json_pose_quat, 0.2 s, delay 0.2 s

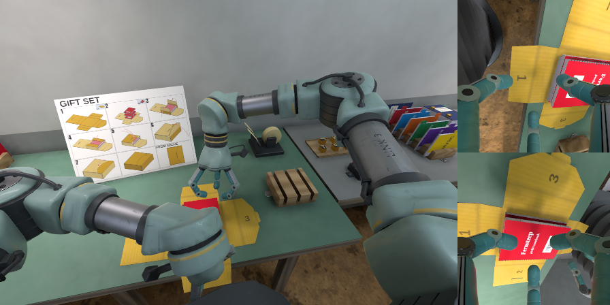R 475 -156 90, -29 16 -94, -84 43 33, 48, tips 0 -32 132, 28 16 133, -28 16 133. L 318 -69 61, 26 -6 -96, 87 46 21, 68, tips 0 44 146, 36 -20 146, -35 -21 146. Base. Camera 105 -36 552, 72 -31 -62, -40 -92 0
{"right": {"position": [0.475, -0.156, 0.090], "rotation": [0.080, 0.516, -0.841, -0.146], "gripper": 0.048, "thumb": [0.000, -0.032, 0.132], "index": [0.028, 0.016, 0.133], "middle": [-0.028, 0.016, 0.133]}, "left": {"position": [0.318, -0.069, 0.061], "rotation": [0.130, 0.520, 0.843, 0.042], "gripper": 0.068, "thumb": [0.000, 0.044, 0.146], "index": [0.036, -0.020, 0.146], "middle": [-0.035, -0.021, 0.146]}, "base": [0.000, 0.000, 0.000]}

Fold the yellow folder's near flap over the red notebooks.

{"right": {"position": [0.468, -0.117, 0.061], "rotation": [0.097, 0.464, -0.861, -0.184], "gripper": 0.047, "thumb": [0.000, -0.032, 0.133], "middle": [-0.027, 0.016, 0.133]}, "left": {"position": [0.307, -0.066, 0.037], "rotation": [0.140, 0.447, 0.883, 0.046], "gripper": 0.070, "thumb": [0.000, 0.044, 0.147], "index": [0.037, -0.021, 0.146], "middle": [-0.037, -0.022, 0.146]}}
